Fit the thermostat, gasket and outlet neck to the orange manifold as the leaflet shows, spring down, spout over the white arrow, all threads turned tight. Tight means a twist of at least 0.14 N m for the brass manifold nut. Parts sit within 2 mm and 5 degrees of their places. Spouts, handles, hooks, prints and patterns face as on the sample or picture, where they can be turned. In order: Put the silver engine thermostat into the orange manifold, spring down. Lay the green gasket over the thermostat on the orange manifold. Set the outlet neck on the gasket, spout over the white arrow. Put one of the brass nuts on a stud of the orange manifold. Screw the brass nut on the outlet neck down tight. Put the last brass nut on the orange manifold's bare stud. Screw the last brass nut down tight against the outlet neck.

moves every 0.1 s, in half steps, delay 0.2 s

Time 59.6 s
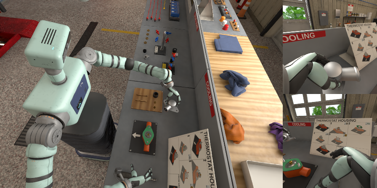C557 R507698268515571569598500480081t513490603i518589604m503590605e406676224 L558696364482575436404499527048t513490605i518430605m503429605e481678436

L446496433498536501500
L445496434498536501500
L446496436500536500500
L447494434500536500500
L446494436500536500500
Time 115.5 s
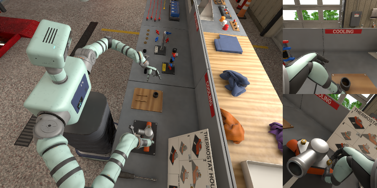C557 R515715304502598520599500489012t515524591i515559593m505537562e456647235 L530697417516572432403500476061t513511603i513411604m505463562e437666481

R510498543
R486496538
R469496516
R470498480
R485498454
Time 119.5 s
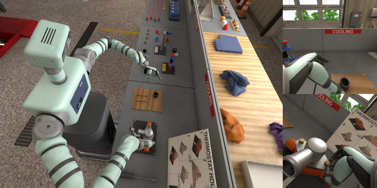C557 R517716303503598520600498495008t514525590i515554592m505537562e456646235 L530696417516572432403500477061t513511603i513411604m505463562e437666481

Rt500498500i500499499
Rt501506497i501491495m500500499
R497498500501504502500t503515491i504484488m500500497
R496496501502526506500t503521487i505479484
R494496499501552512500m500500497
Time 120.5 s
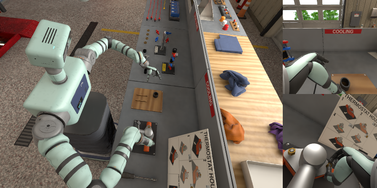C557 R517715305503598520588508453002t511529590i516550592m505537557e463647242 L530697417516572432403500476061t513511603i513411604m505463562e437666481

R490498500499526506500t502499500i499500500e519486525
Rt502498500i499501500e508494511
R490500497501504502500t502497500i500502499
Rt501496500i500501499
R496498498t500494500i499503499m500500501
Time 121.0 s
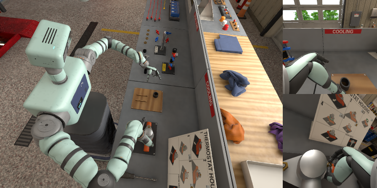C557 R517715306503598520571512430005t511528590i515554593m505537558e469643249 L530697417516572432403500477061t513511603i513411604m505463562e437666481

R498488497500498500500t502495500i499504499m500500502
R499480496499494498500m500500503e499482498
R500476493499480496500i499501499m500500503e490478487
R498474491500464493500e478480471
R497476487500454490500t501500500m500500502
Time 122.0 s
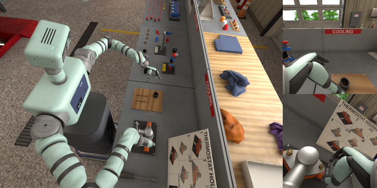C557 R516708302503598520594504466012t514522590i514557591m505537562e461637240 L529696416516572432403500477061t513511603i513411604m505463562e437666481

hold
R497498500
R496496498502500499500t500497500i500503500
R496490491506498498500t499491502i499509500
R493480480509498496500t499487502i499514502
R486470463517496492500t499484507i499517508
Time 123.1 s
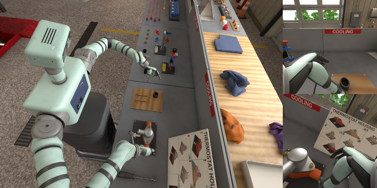C557 R513700291508592537596502474047t513500602i512582604m505537562e443634226 L530696417516572432403500477061t513511603i513411604m505463562e437666481

R484490449521494494500t498499500i500501500
R490492470512496496500
R495494486t500499500
R498496497502500499500
hold
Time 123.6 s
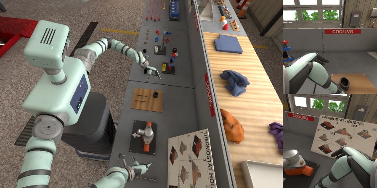C557 R508697276512581557598500480061t513490603i513589604m505537562e424629220 L529696416516572432403500476061t513511603i513411604m505463562e437666481

hold
hold
hold
hold
R498498501
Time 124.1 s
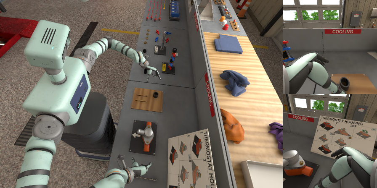C557 R508697275512581558598500480061t513489603i513589604m505537562e423629220 L530696416516572432403500477061t513511603i513411604m505463562e437666481

hold
hold
hold
hold
hold
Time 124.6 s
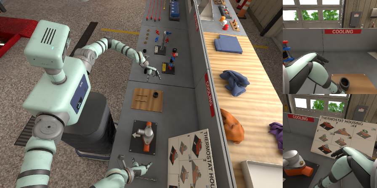C557 R508697275512581558598500480061t513489603i513589604m505537562e423629220 L530696416516572432403500477061t513511603i513411604m505463562e437666481

done
